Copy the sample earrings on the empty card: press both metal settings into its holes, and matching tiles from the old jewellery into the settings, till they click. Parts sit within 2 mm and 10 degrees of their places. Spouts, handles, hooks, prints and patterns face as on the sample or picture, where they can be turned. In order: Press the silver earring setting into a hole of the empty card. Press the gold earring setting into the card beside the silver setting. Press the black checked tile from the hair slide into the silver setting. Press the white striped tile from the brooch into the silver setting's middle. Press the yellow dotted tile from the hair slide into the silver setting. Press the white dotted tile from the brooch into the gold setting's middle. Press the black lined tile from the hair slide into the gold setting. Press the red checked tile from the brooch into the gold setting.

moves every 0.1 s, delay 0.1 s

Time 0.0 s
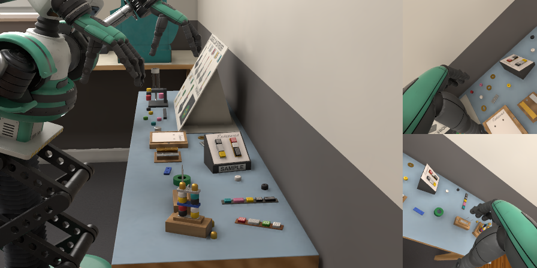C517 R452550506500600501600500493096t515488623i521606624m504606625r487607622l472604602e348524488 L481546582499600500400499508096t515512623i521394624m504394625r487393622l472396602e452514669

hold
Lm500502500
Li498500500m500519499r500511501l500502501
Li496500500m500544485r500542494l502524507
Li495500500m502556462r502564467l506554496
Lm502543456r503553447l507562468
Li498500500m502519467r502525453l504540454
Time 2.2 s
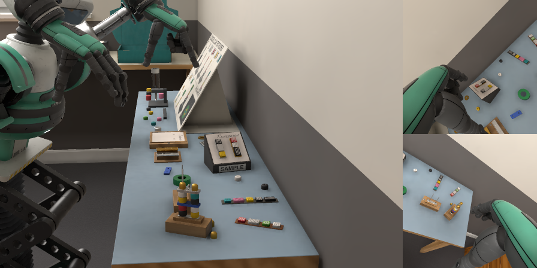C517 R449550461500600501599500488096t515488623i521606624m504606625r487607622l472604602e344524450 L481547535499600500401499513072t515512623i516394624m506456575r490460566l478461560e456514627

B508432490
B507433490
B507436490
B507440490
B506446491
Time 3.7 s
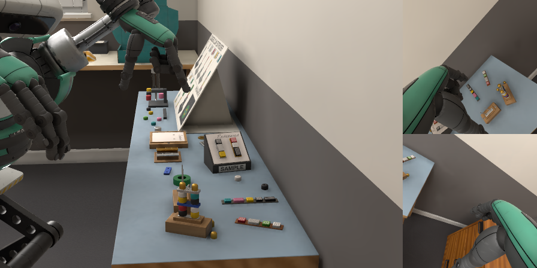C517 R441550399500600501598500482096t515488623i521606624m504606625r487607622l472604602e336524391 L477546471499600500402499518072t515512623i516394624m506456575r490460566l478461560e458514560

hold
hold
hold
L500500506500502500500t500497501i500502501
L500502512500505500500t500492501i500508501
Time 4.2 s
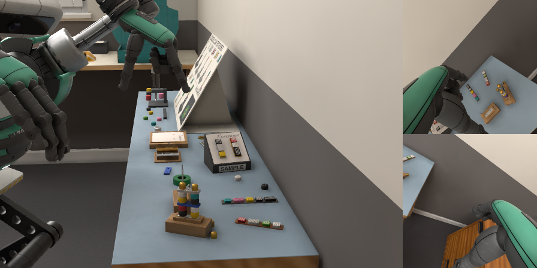C517 R441550398500600501598500482096t515488623i521606624m504606625r487607622l472604602e336524391 L477546471499600500402499519072t515512623i516395624m506456575r490460566l478461560e458514560

L500511524500510500500t500489501i500511501
L500521534500514500500t500489501i500512501
L501528541500517500500t500490498i499513492
L501530544500519500500t500489492i500513486e491532557
L501531544500520500500t500488485i501512483e484534559
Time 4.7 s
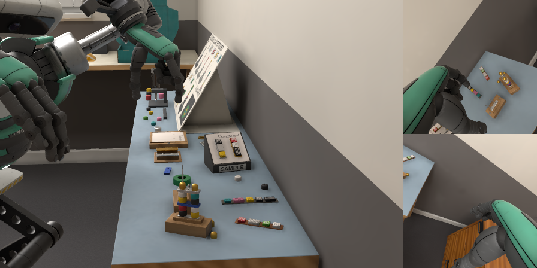C517 R441550398500600501598500482096t515488623i521606624m504606625r487607622l472604602e335524391 L478555485500600500408500539047t515497624i515414622m506456575r490460566l478461560e458523576

L500531544500520500500t500490484i501510489e477534557
L500531544500519500500t501491489i501510495e472534553
L500531545501519501500t501488495i501510499e465531549
L501531545501520501500t501490498i501505500
L501530544500520500500t501490499i501505500
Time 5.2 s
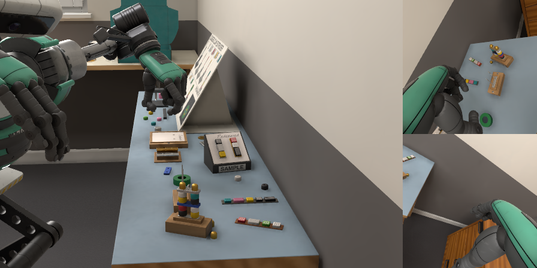C517 R441550398500600501598500482096t515488623i521606624m504606625r487607622l472604602e335524391 L478571508500600500427500568021t516479607i517430608m506456575r490460566l478461560e447540604

L501531544500520500500t500503499i500501499m500500499
L500531544500520500500t500502499i501504498m500500498r500499498l501499498
L501531544500520500500t500502500i500502500m500501500r500499500l501500500
L501531544500519500500t500498500
L501531544501519500500t500496500m500500501r500500501l500500501
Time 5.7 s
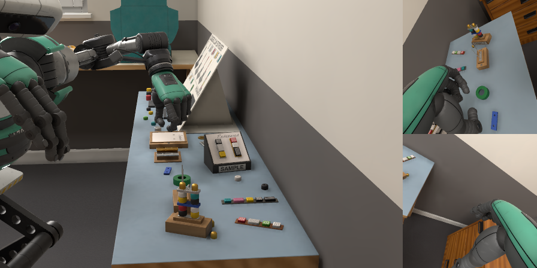C517 R441550398500600501598500482096t515488623i521606624m504606625r487607622l472604602e335524391 L479587530500600499454501589017t517477606i518434607m506457574r490460565l479461559e425551620

L500530544501520500500t501496500
L500529543500520500500t500498499i500503499m500500499
L501528540500518500500t500499500i500501500m500499500
L501523532500515500500i500502500m501500500
L500518524501511500500t500497500i500503499m500500498r500500498l500500498
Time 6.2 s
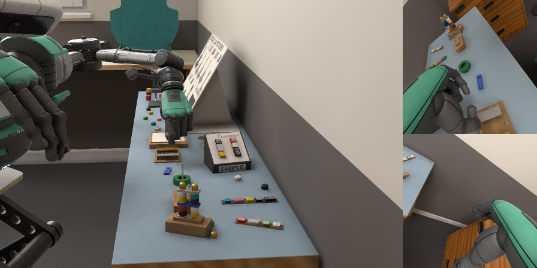C517 R441550398500600501598500482096t515488623i521606624m504606625r487607622l472604602e336524391 L479601551500600499484501599012t517473606i518435607m506456574r490460566l479461560e411553624

L500509513t500499500i500499500m500500501r500500501l500501500
Lr500500501
L500500500r500500501l500500501
hold
hold
L501503499
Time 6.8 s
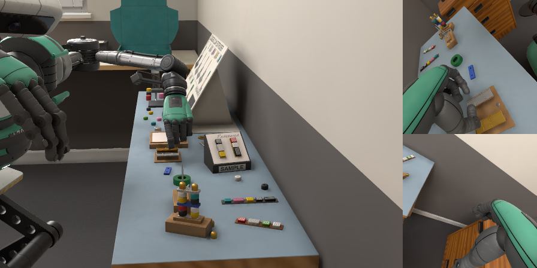C517 R441550398500600501598500482096t515488623i521606624m504606625r487607622l472604602e335524391 L479605555500600500491500600011t517472606i518435607m506456575r490460566l478461560e410554625

L501507498
L501509498
L500509498
L500509499
L500508499
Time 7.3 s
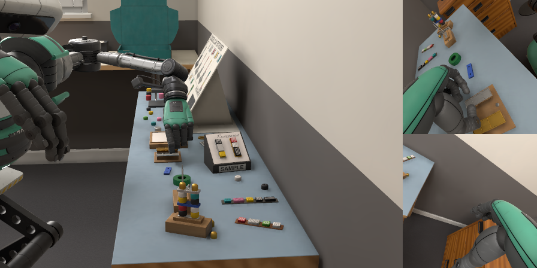C517 R441550398500600501598500482096t515488623i521606624m504606625r487607622l472604602e335524391 L479608555500600500491500600011t517472606i518435607m506456575r490460566l478461560e411554624

L500505500
hold
hold
Lt500498500i500502500
Lt500496500i500505500
hold
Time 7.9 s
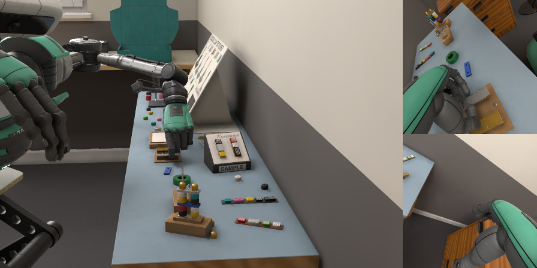C517 R441550398500600501598500482096t515488623i521606624m504606625r487607622l472604602e335524391 L479611555500600500491500600010t517471606i518435608m506456575r490460566l478461560e411554624

Lt500497500i500505500
Lt501498500i501505500
Li500501500
Lt500500499i500502498m500500499
Lt501497498i501504497m500500497r500500497l501500498
Lt500495497i501506496
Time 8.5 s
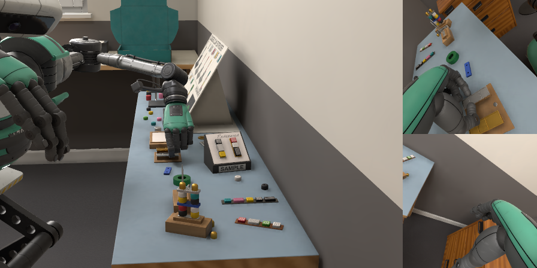C517 R441550398500600501598500482096t515488623i521606624m504606625r487607622l472604602e335524391 L479610554500600500491500600005t518468606i518440608m506456575r490460566l478461560e411554624

Li501506497m500500497r500500497l501499497
Lt500494497i501508497m500500497r500500497l501500497
Lm500500497r500500497
Lm500500497r500500497l500500498
Lm500500497r500500497l500500498
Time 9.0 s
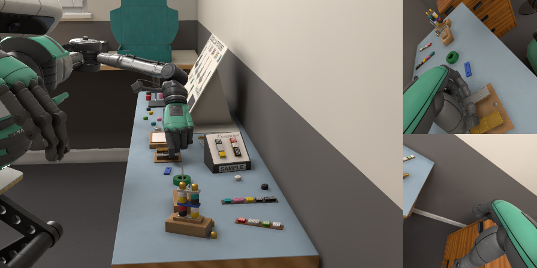C517 R441550398500600501598500482096t515488623i521606624m504606625r487607622l472604602e335524391 L479610555500600500491500600005t518468606i518440608m506456570r490460562l479461556e411554624

L500495501
L500487501m500500497r500499497l500499498
L499482510
L497485526m500500497l500499498e484501504
L496491543e476503504
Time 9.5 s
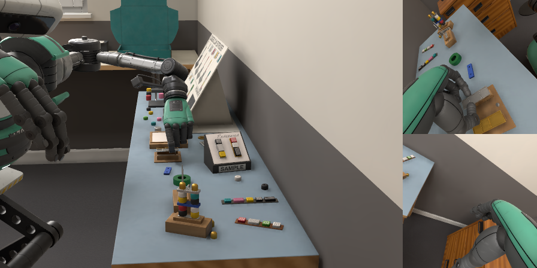C517 R441550398500600501598500482096t515488623i521606624m504606625r487607622l472604602e335524391 L479606556500600500491500600005t518468606i518440608m506456565r490459558l479460553e410554625

L496497552m500499498r499499499l500499499
L496499555
L495501556
L495500554r500499499
L496500549
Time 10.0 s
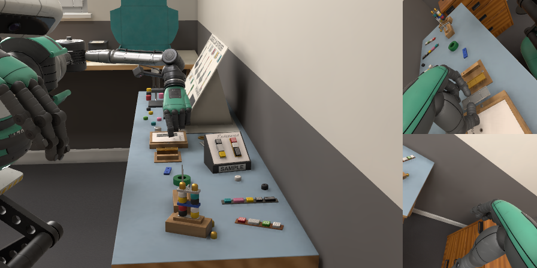C517 R441550398500600501598500482096t515488623i521606624m504606625r487607622l472604602e336524391 L478604581500600500490500600006t518468606i518440608m506455563r490458557l478459551e398554626

L497502540
L498507527
L498508515
L499505506
hold
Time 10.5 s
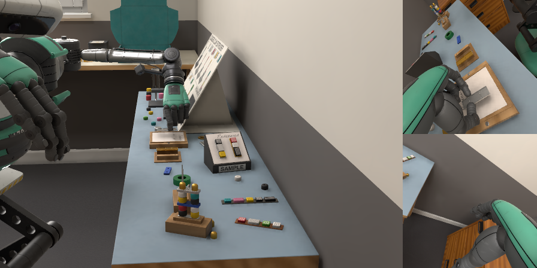C517 R441550398500600501598500482096t515488623i521606624m504606625r487607622l472604602e336524391 L476606598500600500490500600006t518468606i518440608m506455563r490458556l478458551e395554626

hold
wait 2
L501500500500501502500
L501500501501502503500
L500501501
L500502500
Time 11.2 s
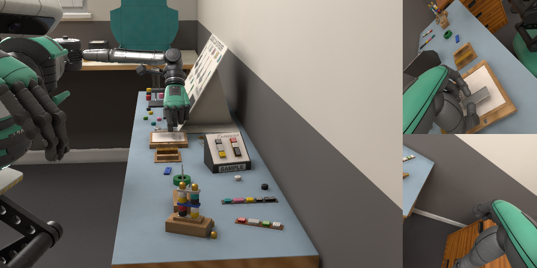C517 R441550398500600501598500482096t515488623i521606624m504606625r487607622l472604602e336524391 L476607599497600501492499600006t518468606i518440608m506455563r490458556l478458551e397554626

L500504500
L500504500
L500505500
L500506500
hold
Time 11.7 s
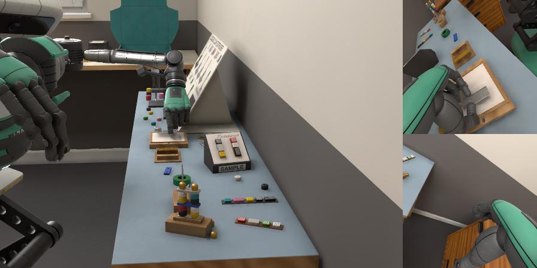C517 R441550398500600501598500482096t515488623i521606624m504606625r487607622l472604602e336524391 L476609599497600501492499600006t518468606i518440608m506455563r490458556l478458551e397554626

hold
hold
L499502500
L499505500
L500507500
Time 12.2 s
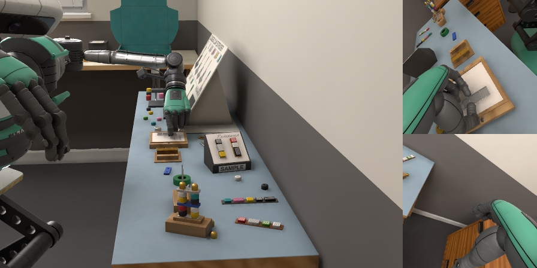C517 R441550398500600501598500482096t515488623i521606624m504606625r487607622l472604602e336524391 L476610599497600501492499600006t518468606i518440608m506455563r490458556l478458551e397554626

L500509500500500501500
hold
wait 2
L500503500t500497499i501504499
L499500500t500500501i500501500e499503500
L500499500t500501500i500499500e499503500
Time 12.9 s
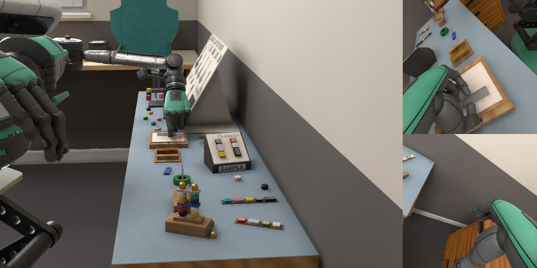C517 R441550398500600501598500482096t515488623i521606624m504606625r487607622l472604602e336524391 L476611599497600501492499600006t518468606i518439608m506455563r490458556l478458551e398554626

Lt500502500i500498500e499502500
Lt500503500i500497500
L499500500t500503500i500496500m500501504r500500503l500501502
Li499497500m500502507r500501504l501502505
L500496499m500502508r500503504l500501504
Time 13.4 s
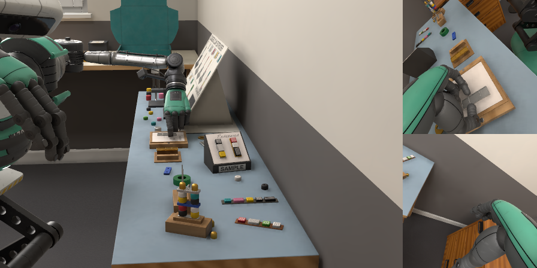C517 R441550398500600501598500482096t515488623i521606624m504606625r487607622l472604602e336524391 L476611599496600501492499600010t518471606i518437608m506455564r490458556l478459552e397554626

L500488498m500500506r500501505
L501483489499500499500m500499504l500500502
L502485475m500499503r500500504
L503490461500499499500r500500502
L503495452500499499500r500500502l500500502
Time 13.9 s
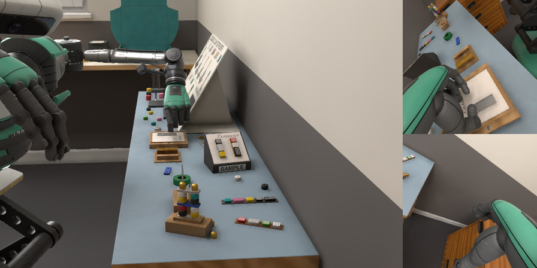C517 R441550398500600501598500482096t515488623i521606624m504606625r487607622l472604602e336524391 L477606594497600500492500600011t518472606i517435608m506457573r490459563l478460557e397554626

L503499450r500500502
L503500452499500498500
L503502459l501500501
L502506470
L501507482
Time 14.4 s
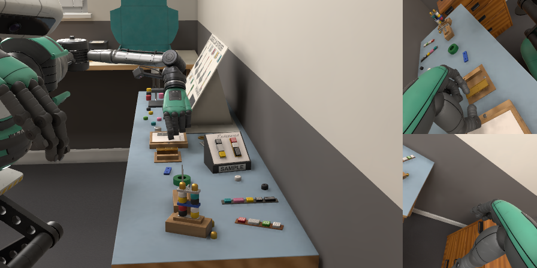C517 R441550398500600501598500482096t515488623i521606624m504606625r487607622l472604602e336524391 L478605571499600500491500600011t518472606i517435608m506456574r490460566l478460559e402554626

Ll500501501
L500501499
hold
hold
L501504499
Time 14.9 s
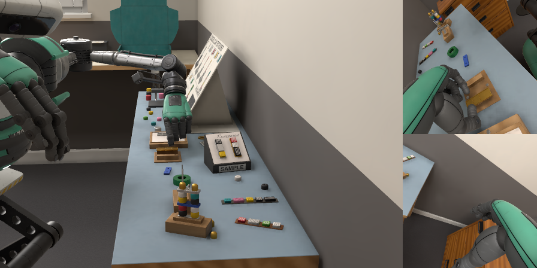C517 R441550398500600501598500482096t515488623i521606624m504606625r487607622l472604602e336524391 L478607566499600500491500600011t518472606i517435608m506456574r490460566l478461560e404554625

L501508497500499499500
L500510497
L500508499
L500505500
hold
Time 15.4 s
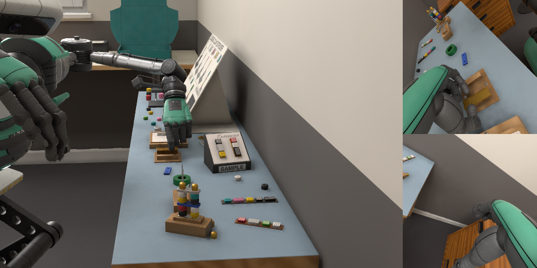C517 R441550398500600501598500482096t515488623i521606624m504606625r487607622l472604602e336524391 L479610566500600500490500600011t518472606i517435608m506456574r490460566l478461560e404554625

hold
Lt500497500i501503500
Lt500495500i501505500
hold
Li500505500
Li500505500
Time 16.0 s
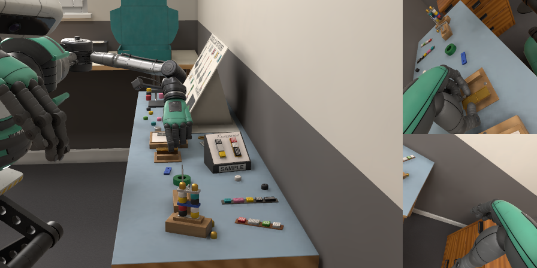C517 R441550398500600501598500482096t515488623i521606624m504606625r487607622l472604602e336524391 L479610566500600500490500600006t518468606i518439608m506456574r490460566l478461560e405554625

Lt500501499i500502499l501500499
Lt500498498i501504497m500500498r500500497l501499498
Lt500494497i501506496m500500497l501500497
Li501505497m500500497r500500497
Lt500493497i501508497m500500497r500500497l501500497
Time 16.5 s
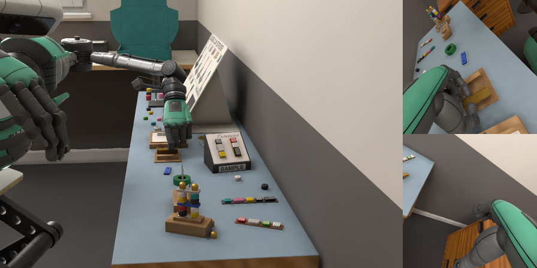C517 R441550398500600501598500482096t515488623i521606624m504606625r487607622l472604602e336524391 L479610566500600500490500600005t518468606i518440608m506456572r490460564l479461558e404554625

Lm500500497r500500497
Lm500500497r500500497l501500498
Lm500500497r500500497l500500498
hold
L500495501m500500497r500499497l500500498
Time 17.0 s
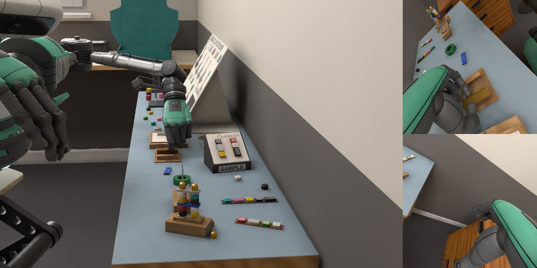C517 R441550398500600501598500482096t515488623i521606624m504606625r487607622l472604602e336524391 L479610566500600500490500600005t518468607i518440608m507456567r490460560l479461554e404554625

L500486502
L499482512m500500497l500499498
L498486529e486503502
L496492543m500499498r499499499
L496497547
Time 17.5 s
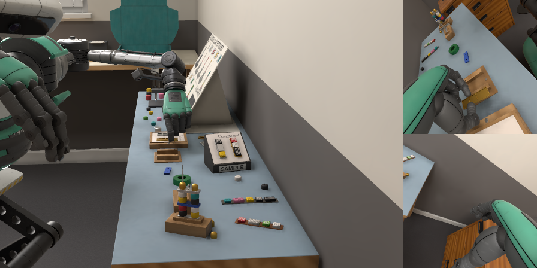C517 R441550398500600501598500482096t515488623i521606624m504606625r487607622l472604602e336524391 L478605573501600500490500600005t518468607i518440609m507456564r490459557l479460552e402554626

L496503541l500499499
L498507529r500499499
L499507517
hold
hold
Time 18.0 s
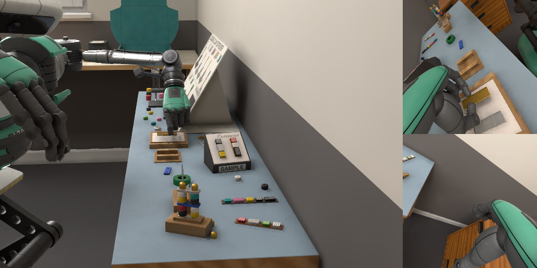C517 R441550398500600501598500482096t515488623i521606624m504606625r487607622l472604602e335524391 L477606589500600500490500600006t518468607i518440609m507455563r490458556l478459551e396554626

hold
L500500500
hold
L500500500500500501500
L500500500501499503500
L500501500501498503500
L500502500
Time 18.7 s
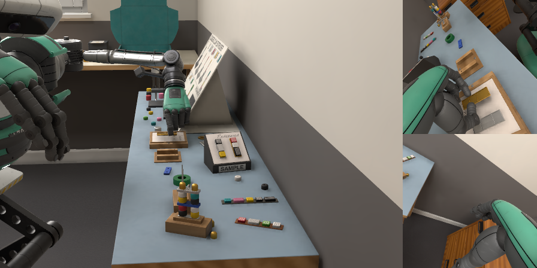C517 R441550398500600501598500482096t515488623i521606624m504606625r487607622l472604602e335524391 L477607589498600501490499599006t518468607i518440609m507455563r490458556l478459551e397554626

L500503500
L500504500
L500505500
L500506500
L500505500
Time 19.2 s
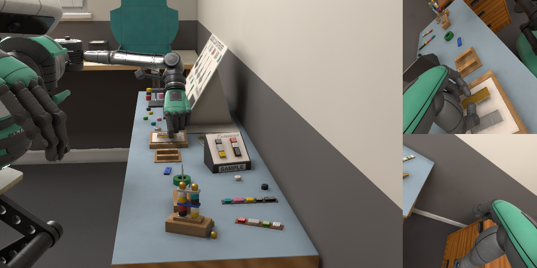C517 R441550398500600501598500482096t515488623i521606624m504606625r487607622l472604602e335524391 L477609589497600501489499599006t518468607i518440609m507455563r490458556l478459551e397554626

hold
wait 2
L500499500500501500500
L500500500
L500502500
L500505500
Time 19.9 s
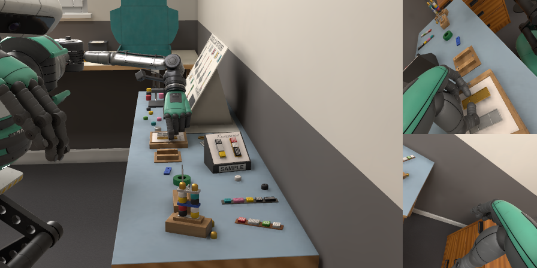C517 R441550398500600501598500482096t515488623i521606624m504606625r487607622l472604602e335524391 L477610589497600501490499599006t518468607i518440609m507455563r490458556l478459551e398554626

L500507500
L499509500
L499509500
hold
hold
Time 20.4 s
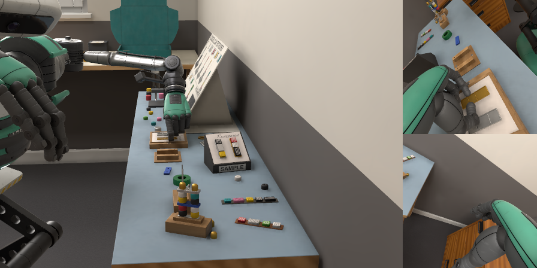C517 R441550398500600501598500482096t515488623i521606624m504606625r487607622l472604602e335524391 L477611589498600501489499599005t518468606i518440607m507455563r490458556l478459551e398554626

hold
L500509500
L500511500
hold
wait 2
L500513500
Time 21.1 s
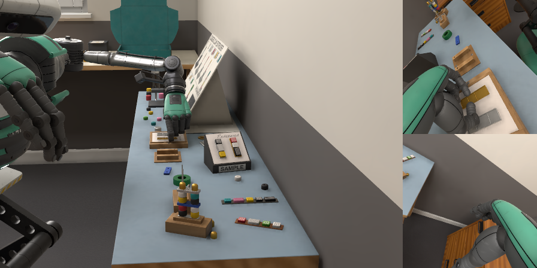C517 R440550398500600501598500482096t515488623i521606624m504606625r487607622l472604602e336524391 L477611589498600500489499599005t518467605i518440606m507455563r490458556l478459551e398554626

L500515500
L500516500
hold
hold
L500507500
L500500500
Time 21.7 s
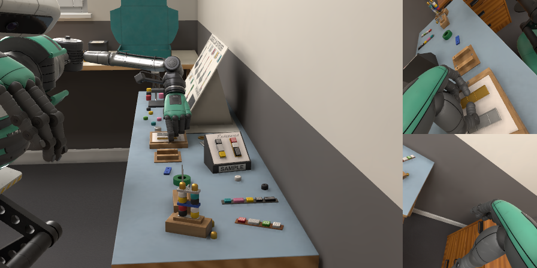C517 R440550398500600501598500482096t515488623i521606624m504606625r487607622l472604602e336524391 L477611589498600500489500599005t518467605i518440606m507455563r490458556l478459551e398554626

L500499500
Lt500495498i501505498r500499500
Lt500498499i500502499r500499500
L500501500t500500499i500499499r500501500
Lt500502500i500498499r500501500
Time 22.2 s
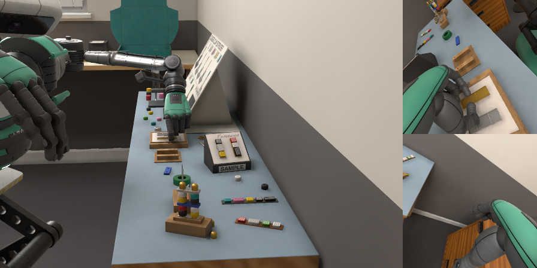C517 R441550398500600501598500482096t515488623i521606624m504606625r487607622l472604602e335524391 L477610589497600501490499599005t518467606i518440607m507455563r490457556l478459551e398554626

Lt500503499i500498499
Lt500504501i500497500
Lt500503500i500497500m500500501r500500501l500500501
Lt500501500i500497501m500501505r500500503l500501501
Li499498501m500502507r500501504l500501504
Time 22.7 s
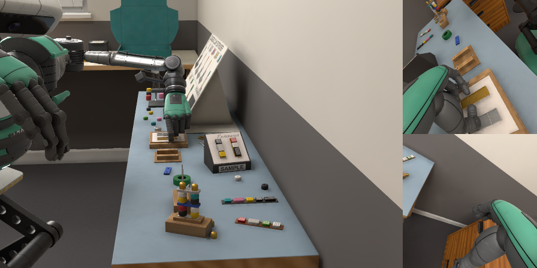C517 R441550398500600501598500482096t515488623i521606624m504606625r487607622l472604602e335524391 L477611589497600501490499599011t518472606i518436607m507455563r490458557l478459551e398554626

Lm500502508r500501507
Lm500500506l501501506
Lm500499504r500501504
Li500499500r500500502l501501504
hold
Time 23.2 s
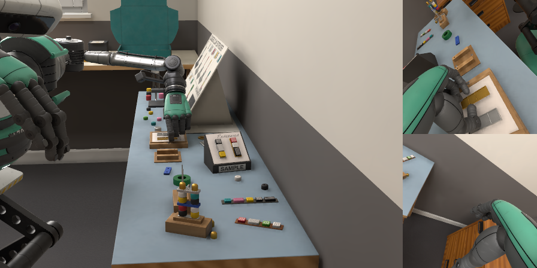C517 R441550398500600501598500482096t515488623i521606624m504606625r487607622l472604602e335524391 L477611589497600501490499599011t518471606i518435607m507457573r490460564l479461558e398554626

L501497500500500499500t500500501l500500501
L502493500499500498500
L503491500499500497500t500495500i501504500m500500501r500500501l500500501
Lt500495500
Li500505500
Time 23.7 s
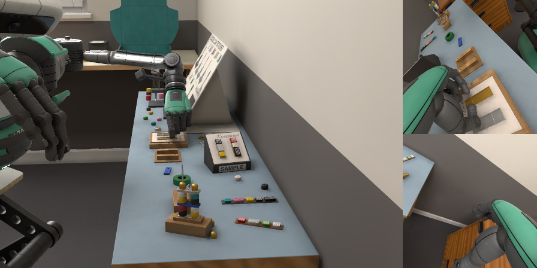C517 R441550398500600501598500482096t515488623i521606624m504606625r487607622l472604602e335524391 L478608589500600500490500599009t518469606i518436608m507456574r490459565l479461559e397554626

Li500505500
Lt500499500
Lt500499500
Lt500498500
Lt500500499i500502499l500500499
Lt500498498i501504498m500500498r500500498l500500498
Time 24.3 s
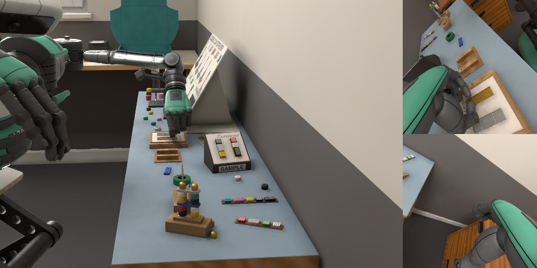C517 R441550398500600501598500482096t515488623i521606624m504606625r487607622l472604602e335524391 L478608589500600500490500599001t518465606i518442608m507456574r490459566l479461560e397554626

Lt500501500i500500501m499500500r500501500l501500500
L500501500t500498500i500501500r500500499l501500500
L500502500t500500501i500498501m500500501r500500501l500500501
L500503500t500499501
L500503500i500499501
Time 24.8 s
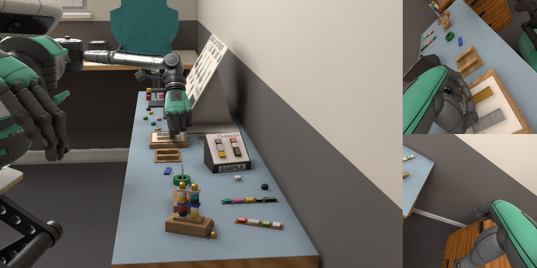C517 R441550398500600501598500482096t515488623i521606624m504606625r487607622l472604602e335524391 L478609589500600500490500599000t518464606i519443607m506456574r490460565l479461559e397554626

L500503500
L500504500
L500504500
L499506500
L499509500i499500500
